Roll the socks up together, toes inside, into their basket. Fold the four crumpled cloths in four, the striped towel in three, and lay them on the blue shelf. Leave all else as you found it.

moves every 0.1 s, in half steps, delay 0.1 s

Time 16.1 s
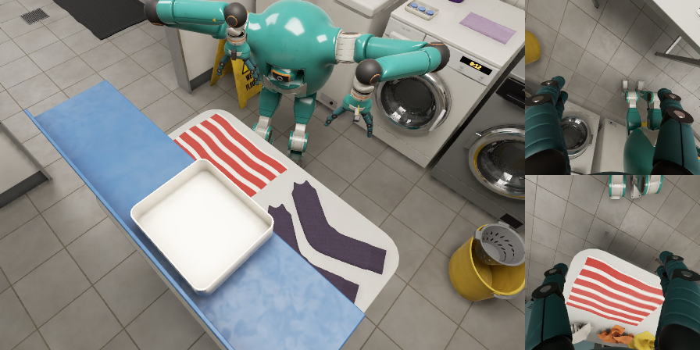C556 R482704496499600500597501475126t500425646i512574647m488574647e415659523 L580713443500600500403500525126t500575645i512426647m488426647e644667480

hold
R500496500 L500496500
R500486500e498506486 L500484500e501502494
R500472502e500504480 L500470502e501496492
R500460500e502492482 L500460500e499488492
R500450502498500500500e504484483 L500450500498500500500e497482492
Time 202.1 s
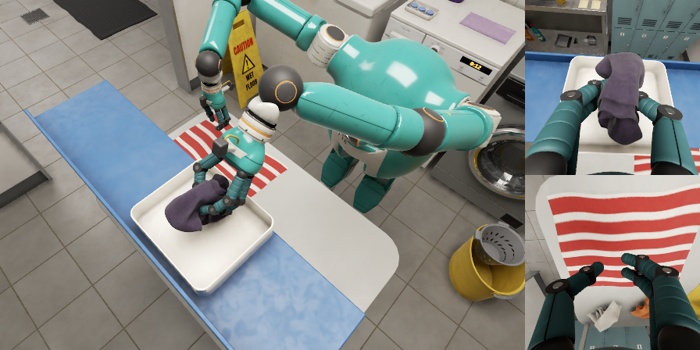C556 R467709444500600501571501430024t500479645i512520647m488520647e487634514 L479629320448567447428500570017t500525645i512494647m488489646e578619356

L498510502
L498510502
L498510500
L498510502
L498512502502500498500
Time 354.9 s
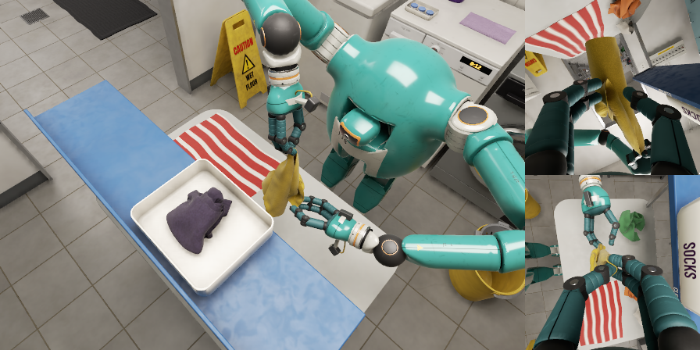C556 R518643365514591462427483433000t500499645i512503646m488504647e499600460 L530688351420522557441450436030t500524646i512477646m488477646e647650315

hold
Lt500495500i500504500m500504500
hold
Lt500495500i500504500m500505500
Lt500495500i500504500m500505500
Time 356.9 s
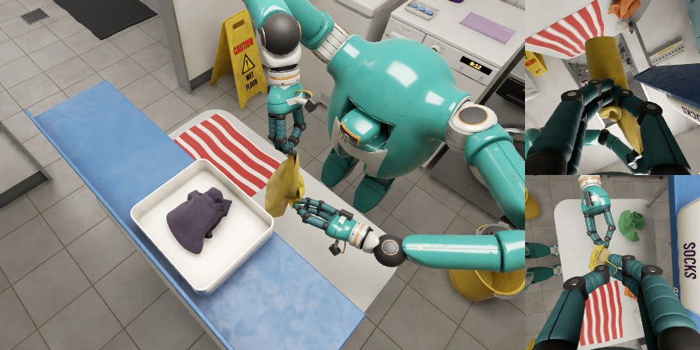C556 R518643365514591462427483433000t500499645i512503646m488504647e499600460 L530688351420522557441450436000t500506648i512494648m488494649e647650315

Lt500477487i500515492m500518491
Lt500468479i500521487m500527485
Lt500467476i500523486m500528483
Lt500469478i500522487
Li500521487
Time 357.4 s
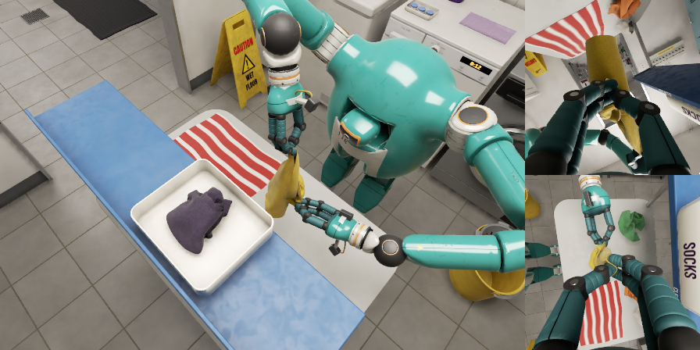C556 R518643365514591462427483433000t500499645i512503646m488504647e499600460 L530688351420522557441450436000t500500645i512499645m488497647e647650315

Lt500472479
hold
hold
hold
L502500498
L503502494
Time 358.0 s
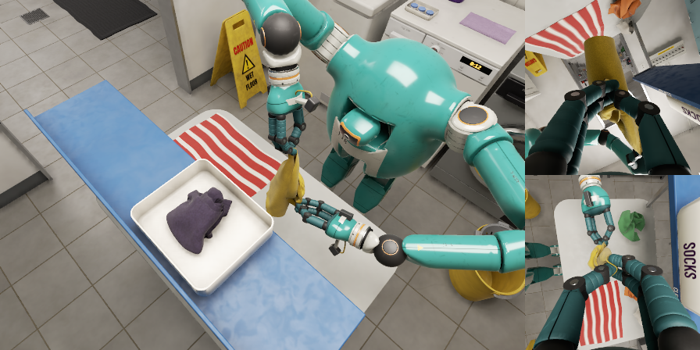C556 R518643365514591462427483433000t500499645i512503646m488504647e499600460 L530688351420522557441450436000t500499644i512501644m488497647e647650315

L503504490
L503504490
L503504490
L503506490
L503506490
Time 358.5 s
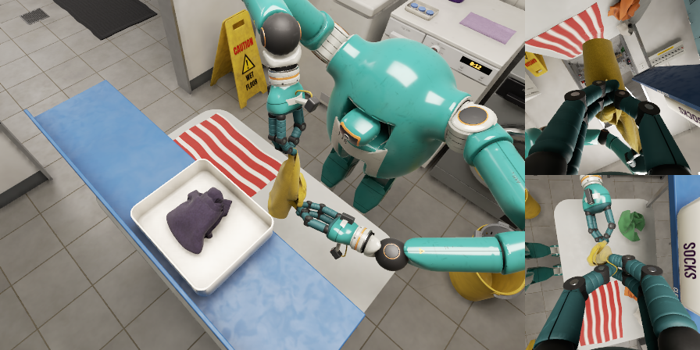C556 R518643365514591462427483433000t500499645i512503646m488504647e499600460 L531689349420522557441450436000t500499644i512501644m488497647e647650315

L503506490
L503506490
L503506490
L503506492
L503506492
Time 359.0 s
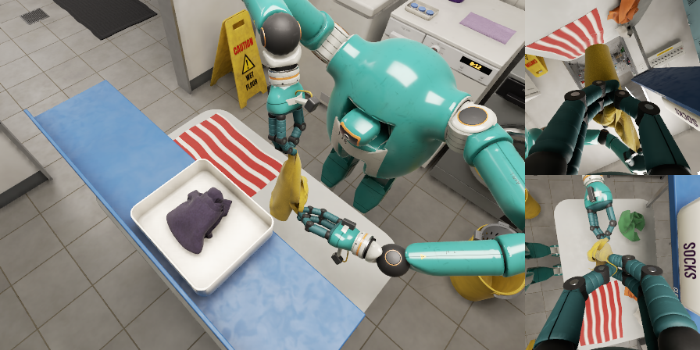C556 R518643365514591462427483433000t500499645i512503646m488504647e499600460 L532690346420522557441450436000t500499644i512501644m488497647e648651315

L503506492
L503508492
L503508492
L503508494
L503508494
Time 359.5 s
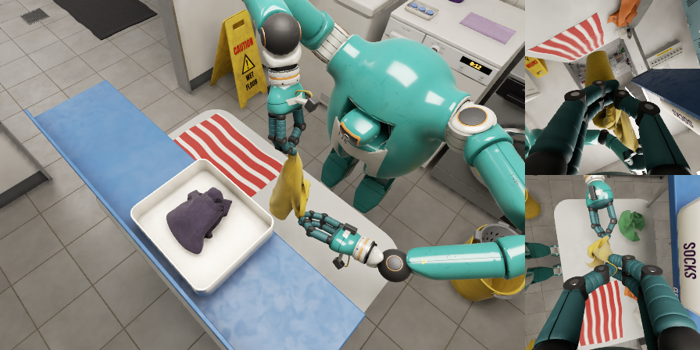C556 R518643365514591462427483433000t500499645i512503646m488504647e499600460 L533692344420522557441450436000t500499644i512501644m488497647e648652314

L503508494
L503510494
L503510494
L503510494e500498500
R500500500 L500500500
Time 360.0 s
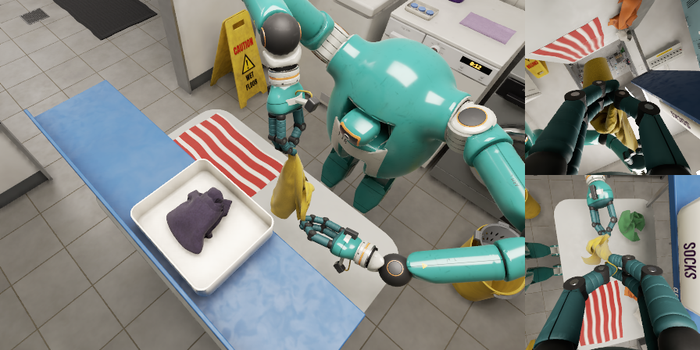C556 R518643365514591462427483433000t500499645i512503646m488504647e499600460 L534694342420522557441450436000t500499644i512501644m488497647e649653314

hold
hold
hold
hold
hold
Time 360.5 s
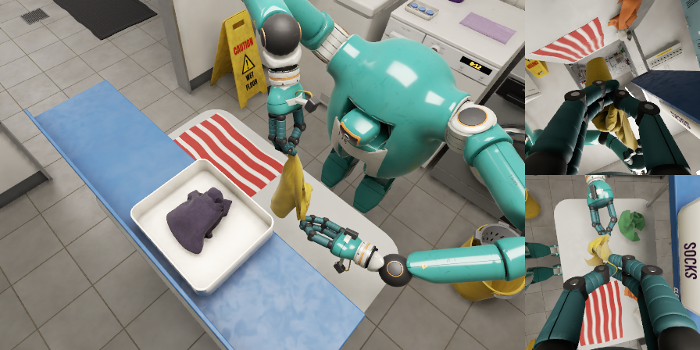C556 R518643365514591462427483433000t500499645i512503646m488504647e499600460 L534694342420522557441450436000t500499644i512501644m488497647e648653314

hold
hold
hold
hold
hold
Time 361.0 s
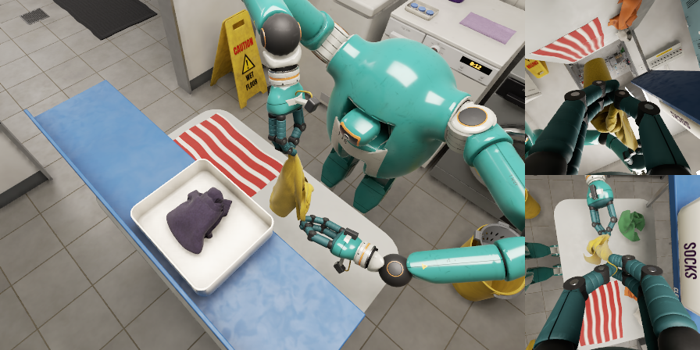C556 R518643365514591462427483433000t500499645i512503646m488504647e499600460 L534694342420522557441450436000t500499644i512501644m488497647e648653314

hold
hold
hold
hold
hold
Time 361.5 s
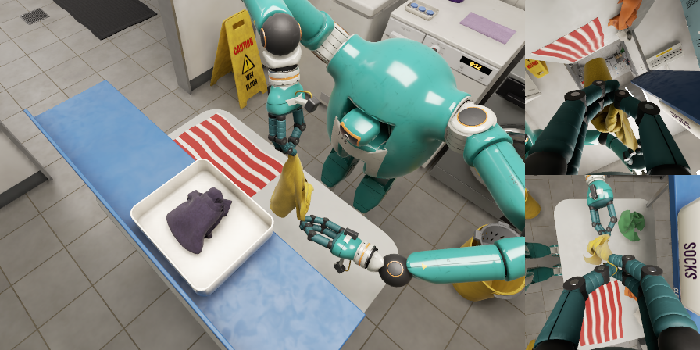C556 R518643365514591462427483433000t500499645i512503646m488504647e499600460 L534694342420522557441450436000t500499644i512501644m488497647e648653314

hold
hold
hold
hold
hold
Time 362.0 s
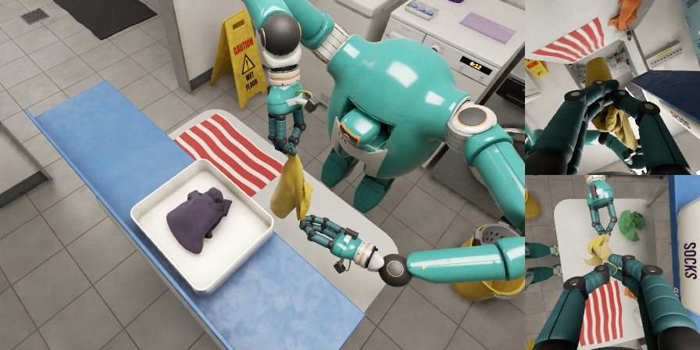C556 R518643365514591462427483433000t500499645i512503646m488504647e499600460 L534694342420522557441450436000t500499644i512501644m488497647e648653314

hold
hold
hold
hold
hold
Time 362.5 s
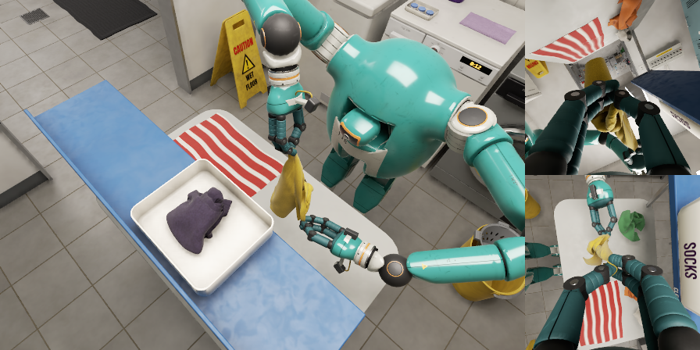C556 R518643365514591462427483433000t500499645i512503646m488504647e499600460 L534694342420522557441450436000t500499644i512501644m488497647e648653314

hold
hold
hold
hold
hold
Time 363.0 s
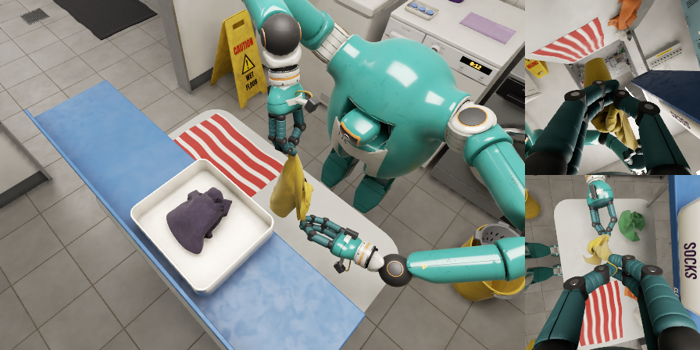C556 R518643365514591462427483433000t500499645i512503646m488504647e499600460 L534694342420522557441450436000t500499644i512501644m488497647e648653314

hold
hold
hold
hold
hold
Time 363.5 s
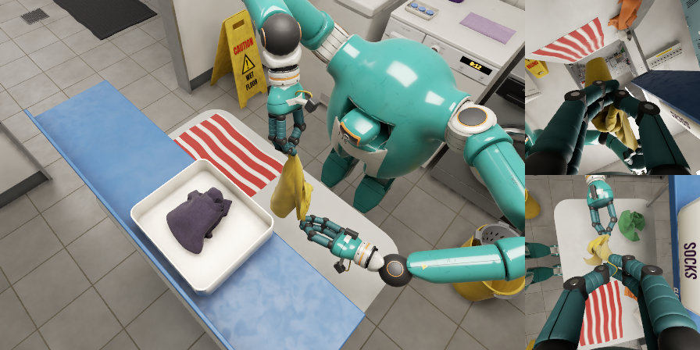C556 R518643365514591462427483433000t500499645i512503646m488504647e499600460 L534694342420522557441450436000t500499644i512501644m488497647e648653314

hold
hold
hold
R494506499498500498500 L502494502502496496500
R487512495 L504488504503490494500
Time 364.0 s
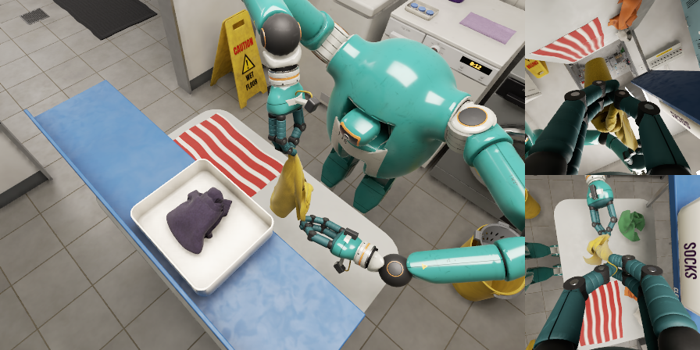C556 R518643365514591462427483433000t500499645i512503646m488504647e499600460 L534694342420522557441450436000t500499644i512501644m488497647e648653314

R483516496498500496500 L502484504505488491500
R483518496498500496500 L502484504505488489500
R483520496496500496500 L502484504505488489500
R483520494496500496500 L503482506507488489500
R481522494498500496500 L503482508507488487500
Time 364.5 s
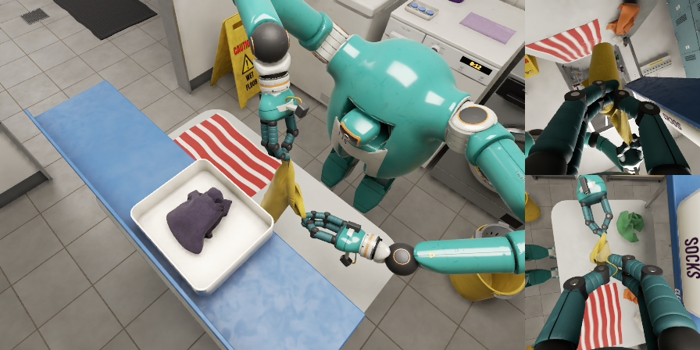C556 R515647364516590459427483434000t500499645i512503646m488504647e495604461 L534691343417526549444458428000t500499644i512501644m488497647e652647316

R481522492496500496500 L503478506507486487500t500473480
R481526494495500494500 L503476506507484487500
R481526496495500494500 L503476508508482485500
R481528494495500494500 L503472508508482483500i500518489
R481528494493500495500 L503470510508482483500
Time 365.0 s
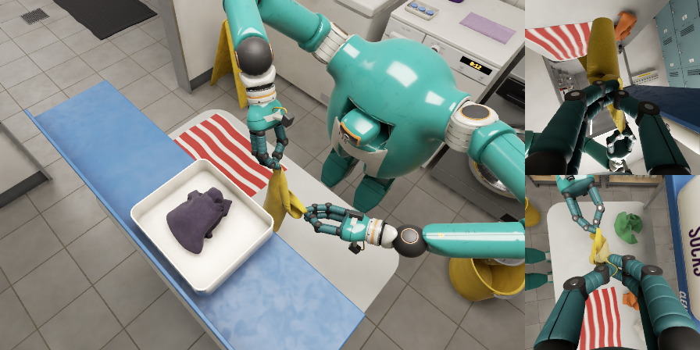C556 R510653362520587456426484434000t500499645i512502645m488504647e491609462 L535685344414534539451470418000t500498644i512501644m488497647e654638318

R484530498493500495500e487516509 L503468510510482483500e499462512
R486530500493500493500 L501466510510482481500
R490532499493500493500e489512507 L503460508504486479500e479392545
R490528501491500491500e485520514 L501454510496494478500e470376558
R492532505491500489500e479530514 L501458508489500477500e467386564
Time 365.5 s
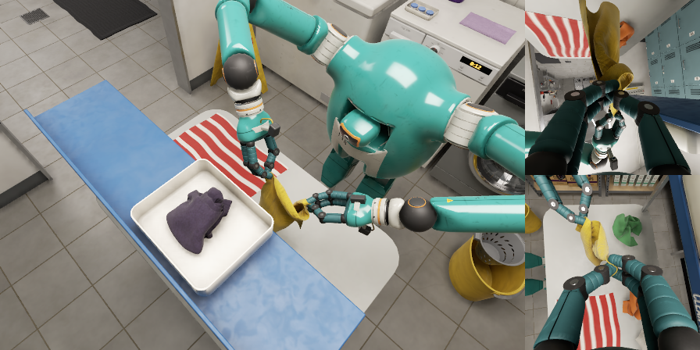C556 R506662361525583451426484435000t500499645i512502645m488504647e488614464 L536677346416545529460484410000t500498643i512501644m488497647e653620324

R490542503493500489500 L501466506487504475500e469408562
R492528501491500491500 L499454506485508477500e475422561
R494528503491498489500 L501454508486508479500e476434557
R494530503493498489500 L501458508486506479500e477446551
R494526501493500491500 L499456508486506479500e479456547
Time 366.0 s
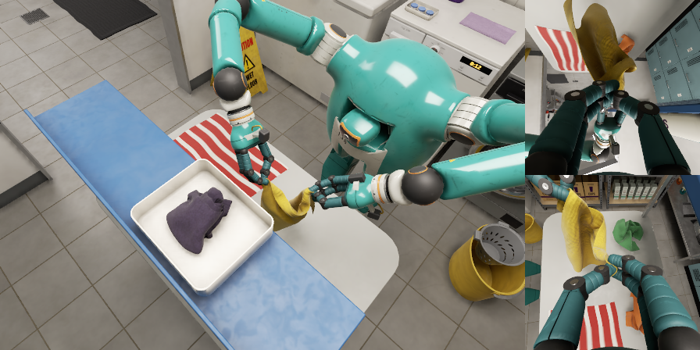C556 R504670362533576445425487436000t500499645i512502645m488504647e483622468 L536666348428564526453482414000t500497643i512501644m488497647e646597340

R496528500493500491500 L499460508488506479500e480468536
R496528500493500491500 L499462508490506481500e483476528
R496522500493500491500 L499462508490506483500e485482524
R496522502493498493500 L499466508490506485500e484488518
R496522502493498493500 L499468508491506487500e485492512
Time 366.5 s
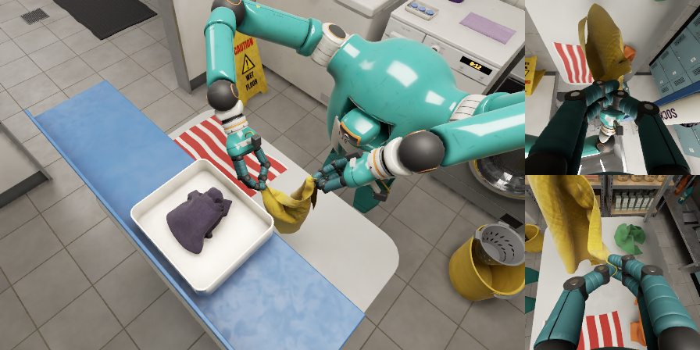C556 R503677362540569440424489436000t500499645i512502645m488504647e480628471 L537655350442579522445482419000t500497643i512501644m488497647e641588350

R498516500493500493500 L499466508491506487500e487492509
R500518500495500494500i500479488 L499472506493504487500e483496506
R500520500495500494500 L498474504493504487500e483496508
R498518500495500494500 L498474504493504489500e483494510
R498514500495500494500 L499474506495504490500e485494510
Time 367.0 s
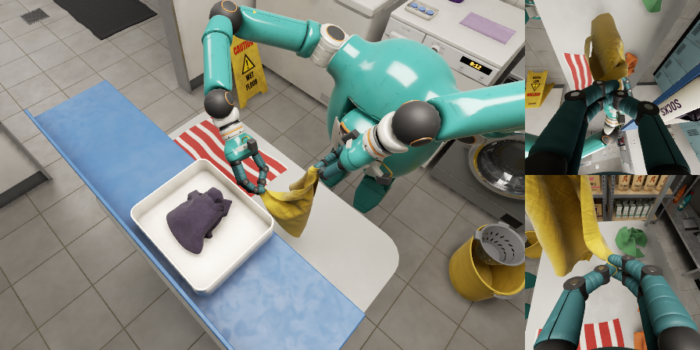C556 R503682362544564437424490436000t500499645i512502645m488504647e477634473 L537647352453587518439483423000t500497643i512502644m488497647e637586352

L498484504497502494500e490496505
hold
R500500500
hold
hold
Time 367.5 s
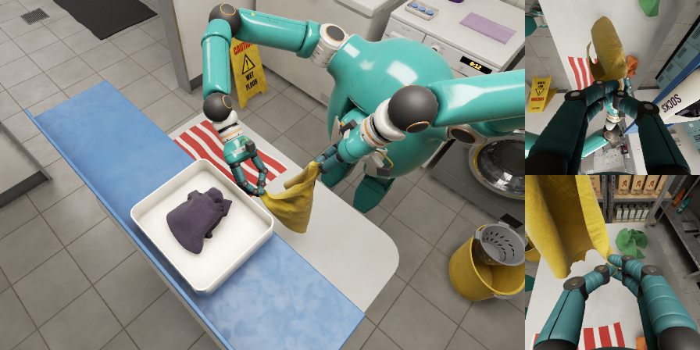C556 R503684362546561435423490436000t500499645i512502645m488504647e477636473 L536644353458589516437484424000t500497643i512502644m488497647e635585354

hold
R494500505
R489500509500500498500t500520486i500486492m500481489
R487500513497500494500t500498496i500505498m500501496e494522517
R487502513493500493500t500481500i500518501m500519499e492530521
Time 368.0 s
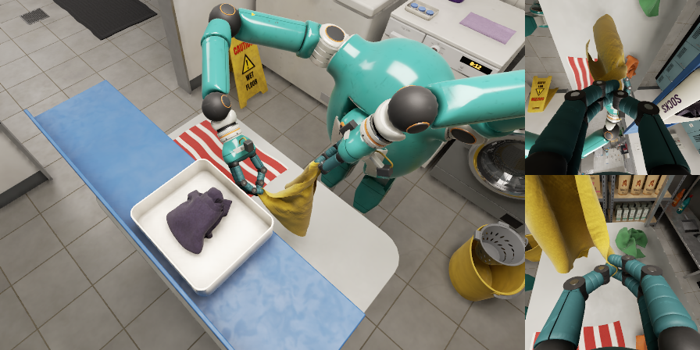C556 R502684363546561435423491437000t500499645i512502645m488504647e477637474 L536644353458589516437484424000t500497643i512502644m488497647e635585354

R486504516491502493500t500478502i500520502m500523500e493532527
R484502520491502491500t500472503i500525503m500524501e493532531
R485504524491502489500t500485501i500514501m500512500e494538533
R485508526491502489500t500494500i500506500m500503500e496542537
R487508528489502489500e498542538
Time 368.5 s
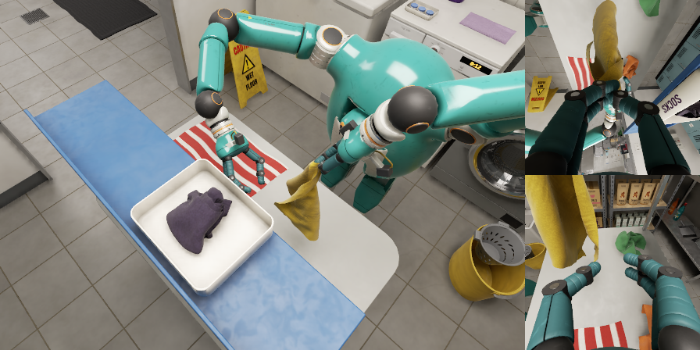C556 R498685368550552431422492438037t500472645i512526647m488527646e475646482 L536644353458589516437484424000t500497643i512502644m488497647e635586353

R487510530489502487500i500499500e500542540
R489516531491502487500t500501500e500546540
R492512533489504487500e505544544
R496516533489504487500e507544542
R498512532489502489500e508540539
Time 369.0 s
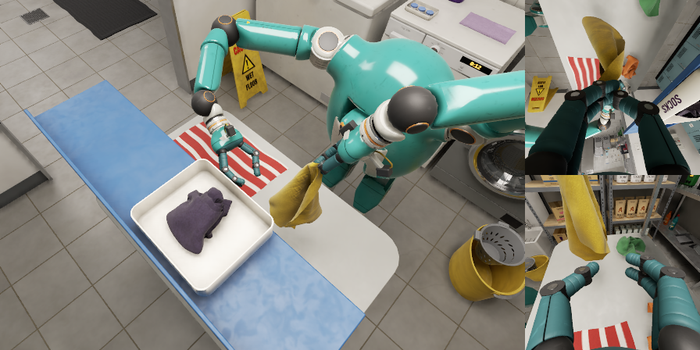C556 R495688376553540425420495441037t500472645i512526646m488526647e475657493 L536644353458589516437484424000t500497643i512502644m488497647e635586353

R497518530491502489500e510542535
R499516528493502489500e509540531
R501514526493502491500e511534529
R503516524493502493500e511532527
R502508522493502495500e511524525
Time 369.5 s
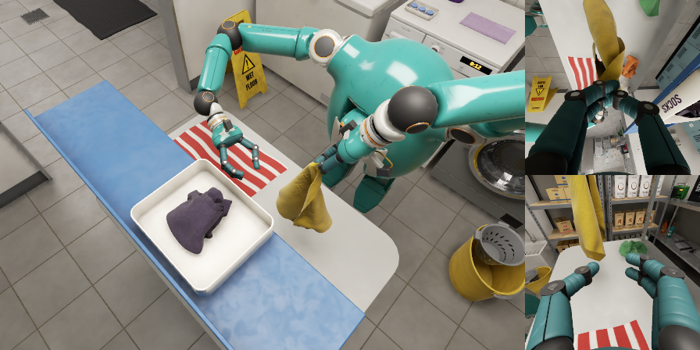C556 R495691384554528421418498443037t500472645i512526646m488526647e478668503 L536644353458589516437484424000t500497643i512502644m488497647e635586353

R504514520495500492500
R501506510
R500502502
hold
hold
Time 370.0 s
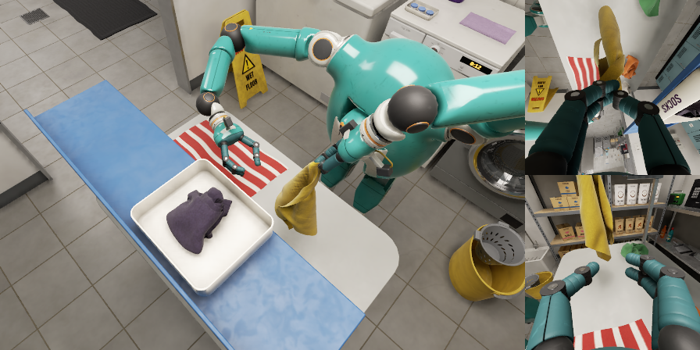C556 R496693388555523419417499444037t500472645i512526646m488526647e480672507 L536644353458589516437484424000t500497643i512502644m488497647e635586353

hold
hold
hold
hold
hold
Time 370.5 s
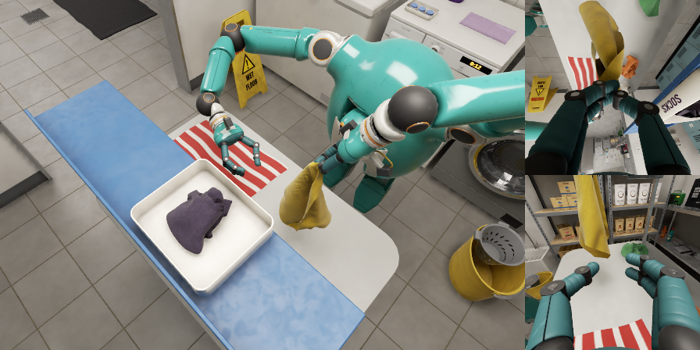C556 R496693388555523420417499444037t500472645i512526646m488526647e480672507 L536644353458589516437484424000t500497643i512502644m488497647e635586353

hold
hold
hold
hold
hold
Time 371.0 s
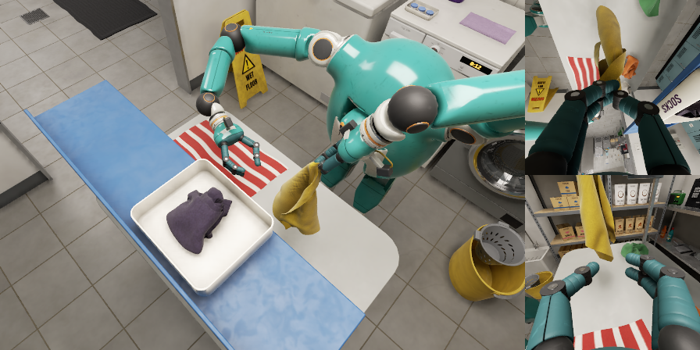C556 R496693388555523420417499444037t500472645i512526646m488526647e480672507 L536644353458589516437484424000t500497643i512502644m488497647e635586353

hold
hold
hold
hold
hold
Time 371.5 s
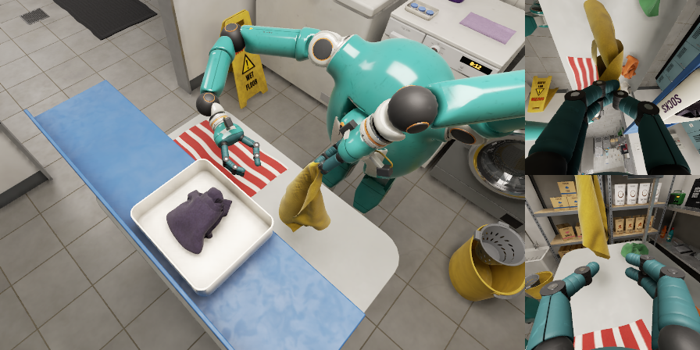C556 R496693388555523420417499444037t500472645i512526646m488526647e480672507 L536644353458589516437484424000t500497643i512502644m488497647e635586353

hold
hold
hold
hold
hold
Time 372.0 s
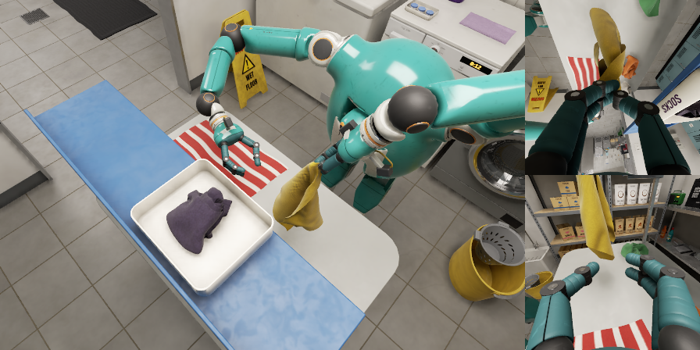C556 R496693388555523420417499444037t500472645i512526646m488526647e480672507 L536644353458589516437484424000t500497643i512502644m488497647e635586353

hold
hold
hold
hold
hold
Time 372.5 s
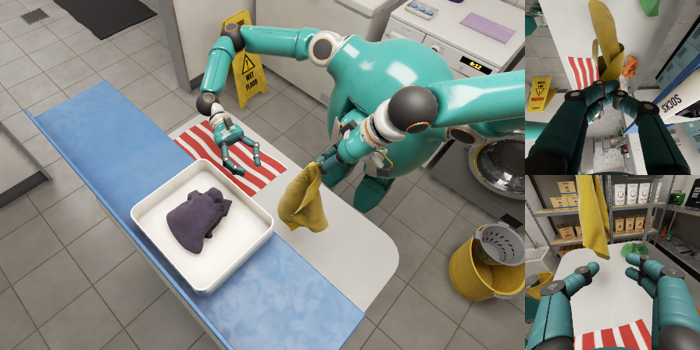C556 R496693388555523420417499444037t500472645i512526646m488526647e480672507 L536644353458589516437484424000t500497643i512502644m488497647e635586353

hold
hold
hold
hold
hold
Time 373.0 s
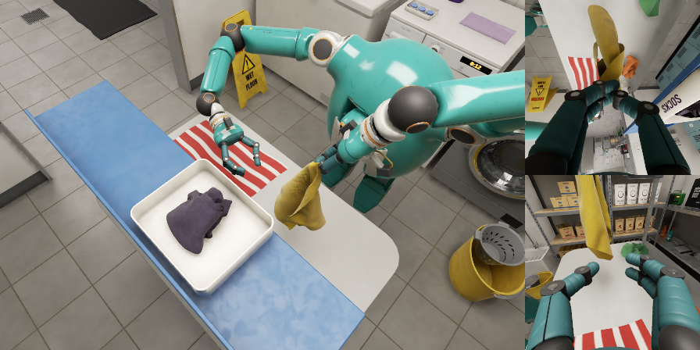C556 R496693388555523420417499444037t500472645i512526646m488526647e480672507 L536644353458589516437484424000t500497643i512502644m488497647e635586353

hold
hold
hold
hold
hold
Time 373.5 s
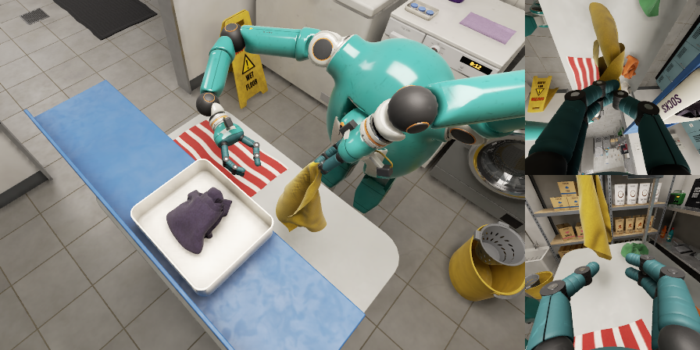C556 R496693388555523420417499444037t500472645i512526646m488526647e480672507 L536644353458589516437484424000t500497643i512502644m488497647e635586353

hold
hold
hold
hold
hold
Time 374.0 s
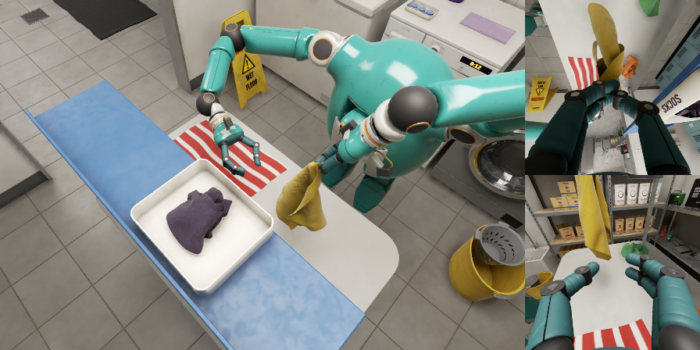C556 R496693388555523420417499444037t500472645i512526646m488526647e480672507 L536644353458589516437484424000t500497643i512502644m488497647e635586353

hold
hold
hold
hold
hold
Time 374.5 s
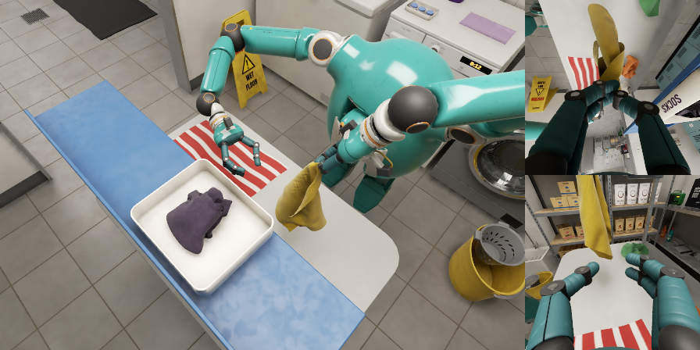C556 R496693388555523420417499444037t500472645i512526646m488526647e480672507 L536644353458589516437484424000t500497643i512502644m488497647e635586353

hold
hold
hold
hold
hold
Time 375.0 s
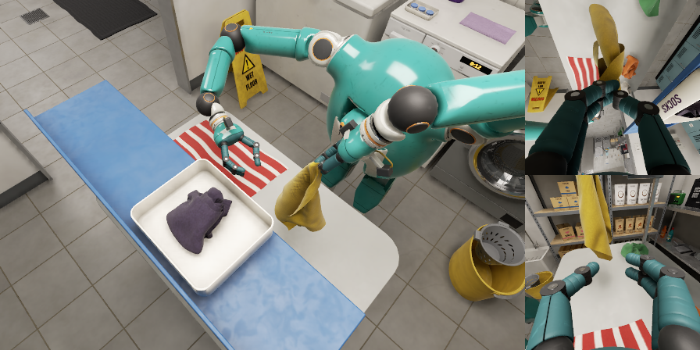C556 R496693388555523420417499444037t500472645i512526646m488526647e480672507 L536644353458589516437484424000t500497643i512502644m488497647e635586353

hold
hold
hold
hold
hold
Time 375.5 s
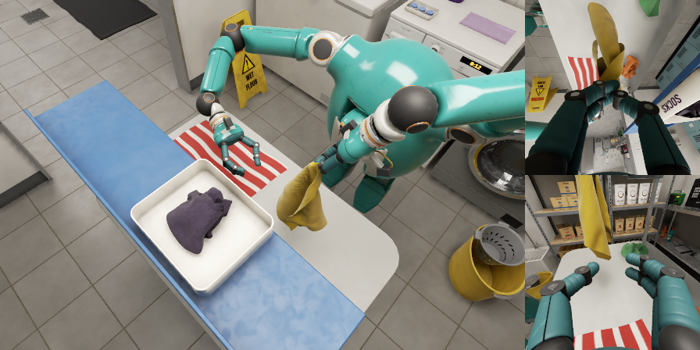C556 R496693388555523420417499444037t500472645i512526646m488526647e480672507 L536644353458589516437484424000t500497643i512502644m488497647e635586353

hold
hold
hold
hold
hold
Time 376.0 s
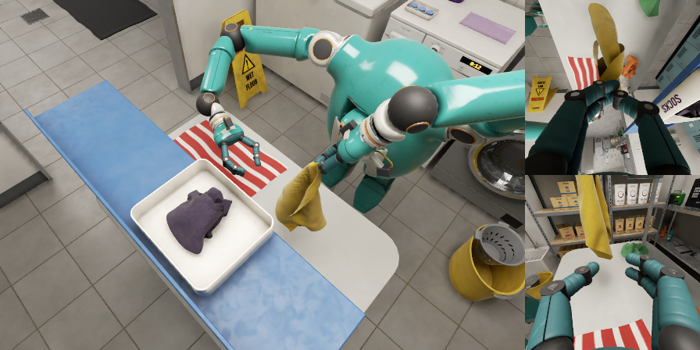C556 R496693388555523420417499444037t500472645i512526646m488526647e480672507 L536644353458589516437484424000t500497643i512502644m488497647e635586353

hold
hold
hold
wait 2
L500500500502496498500
L500500500504492498500e500502496
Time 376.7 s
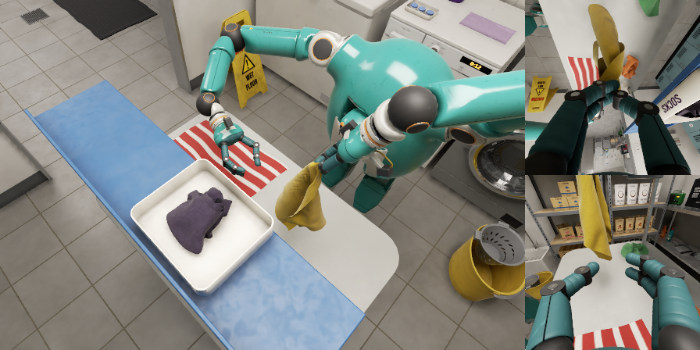C556 R496693388555523420417499444037t500472645i512526646m488526647e480672507 L536644353458589516437484424000t500497643i512502644m488497647e635586353

L500498500504488498500
L500500498504488496500e499504494
L500500498504488496500
L500500498504488498500t500475482e499504494
L500498500504488498500
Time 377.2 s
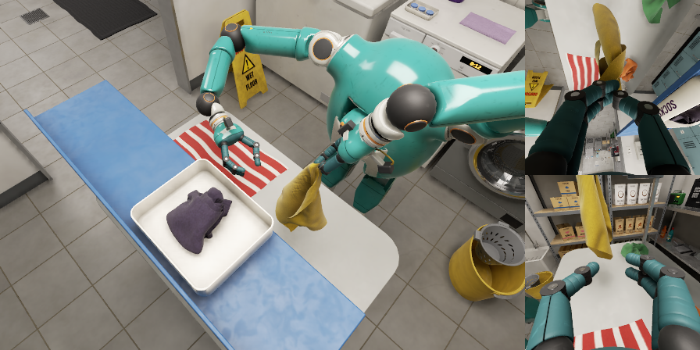C556 R496693388555523420417499444037t500472645i512526646m488526647e480672507 L536644352459590515444488418000t500497643i512502644m488497647e634586353

L500500498506488495500e497504494
L500498498506488495500
L500498498506486497500e497504494
L498498500506486497500
L500500498506486495500e497506494
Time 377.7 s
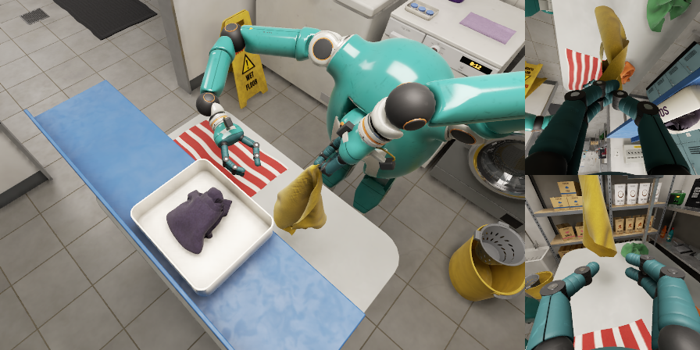C556 R496693388555523420417499444037t500472645i512526646m488526647e480672507 L536643352460590514454494411000t500496643i512502644m488497647e634587352

L500500498506484495500
L500500498506484495500e497504494
L498496500506484495500e497506490
L498498498508484495500e496510486
L500502496508482495500e496510486
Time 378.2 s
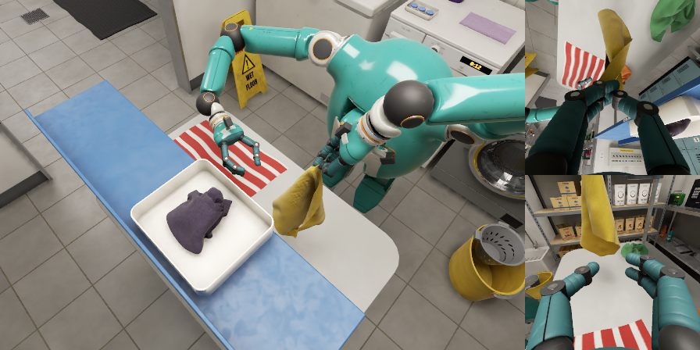C556 R496693388555523419417499444037t500472645i512526646m488526647e480672507 L536643352461591514468500405000t500496643i512502644m488497647e633588350

L500498498508482495500e499510488
L500498500508482495500e497510488
L500500498508480495500e496512486
L498496498508480495500e497510488
L498500498508480495500e495510489
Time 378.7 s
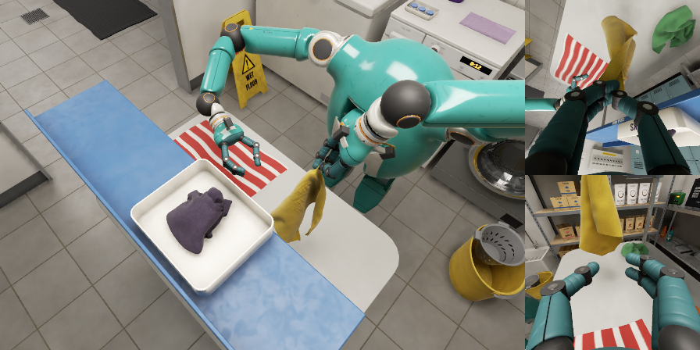C556 R496693388555523420417499444037t500472645i512526646m488526647e480672507 L536643351463592514485508402000t500495642i512502644m488497647e632591347

L500500498508480495500e495510489
L500500496508478495500e495510489
L500498498509478493500e491512487
L498500498509478493500e491512489
L498500498510478495500e493510491
